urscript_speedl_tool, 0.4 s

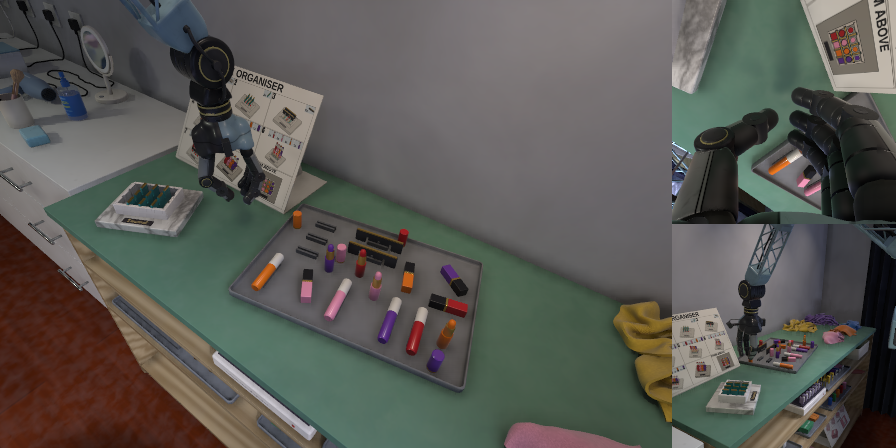R -187 476 657, 10 99 3, 92 -10 39, 13, tips 0 -19 176, 30 17 178, 0 17 179, -30 17 179. Camera 581, 5 65 76, 100 -8 0

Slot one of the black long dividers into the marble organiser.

speedl(in_tool([-0.117, 0.180, 0.031, 0.01, 0.06, -0.59]), a=5)
rq_move(233)
set_thumb([0.000, 0.000, 0.000])
set_index([0.000, 0.000, 0.000])
set_middle([0.000, 0.000, 0.000])
set_ring([0.000, 0.000, 0.000])
